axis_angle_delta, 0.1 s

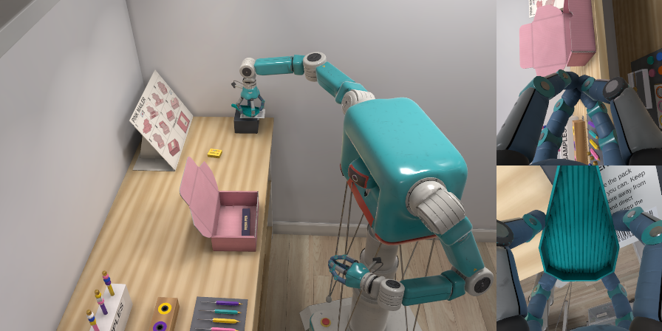R 349 -724 984, -1 0 -100, -100 1 1, 73, tips 0 -45 123, 44 0 123, 0 42 123, -42 0 123. L 264 176 963, 52 -83 -19, -71 -29 -64, 0, tips 0 5 123, 9 0 124, 0 -6 123, -9 0 123. Base. Camera 656 1097 2196, -12 -76 -64, -98 19 -5

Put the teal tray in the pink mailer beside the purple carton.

right position: 0.0 0.0 0.0; rotation: 0.37 -0.93 0.05 0.1; gripper: 5.8; thumb: 0.0 0.9 -0.1; index: -1.5 0.0 -0.2; middle: 0.1 -1.3 -0.2; ring: 1.4 0.0 -0.2
left position: 0.0 0.0 0.0; thumb: 0.0 -0.5 -0.2; index: -0.7 0.0 -0.3; middle: 0.0 0.5 -0.3; ring: 0.5 0.0 -0.3
base: 1.0 0.1 -1.3
